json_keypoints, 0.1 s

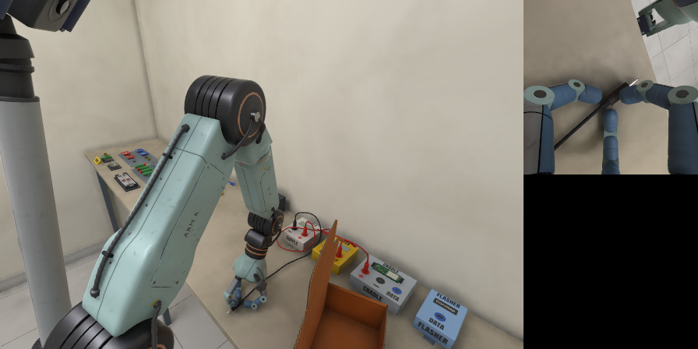R 254 108 5, -41 -3 -91, -51 83 21, 24, tips 0 -20 133, 17 10 132, -17 10 133. Base. Camera -26 -288 629, 61 67 -43, 74 -67 1
{"arm": {"points": [304.2, 111.3, 114.6, 265.7, 89.5, 0.9, 243.3, 126.0, 9.9], "thumb": [0.0, -20.0, 132.6], "index": [17.1, 9.9, 131.9], "middle": [-17.3, 9.9, 132.5]}, "base": [0.0, 0.0, 0.000]}

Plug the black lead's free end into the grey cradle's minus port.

{"arm": {"points": [302.8, 111.3, 112.0, 262.4, 92.7, -0.9, 243.8, 122.9, 6.6], "thumb": [0.0, -16.6, 130.7], "index": [13.7, 8.1, 130.4], "middle": [-13.7, 7.9, 130.6]}, "base": [0.0, 0.2, 0.000]}
